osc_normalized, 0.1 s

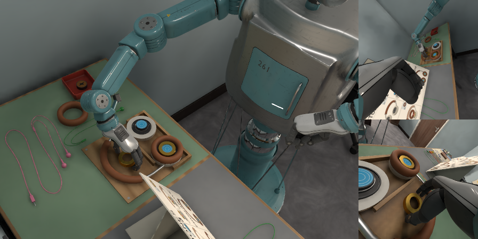R 572 -202 17, -1 0 -100, -9 100 0, 67, tips 15 6 125, 21 88 126, 4 88 126. L 386 202 308, 0 0 -100, -57 82 0, 0, tips 21 -44 80, 18 -45 123, 6 -44 75. Base. Camera 1004 285 969, -53 -38 -75, -67 73 10

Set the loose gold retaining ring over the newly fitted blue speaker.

[0.000, 0.000, 0.000, 0.000, 0.000, 0.000, -0.30, 0.000, 0.021, 0.000, 0.000, -0.021, 0.000, 0.000, -0.027, 0.000, 0.000, 0.000, 0.000, 0.000, 0.000, 0.000, 1.00, 0.000, 0.000, 0.000, 0.000, 0.000, 0.000, 0.000, 0.000, 0.000, 0.000, 0.000, 0.000]
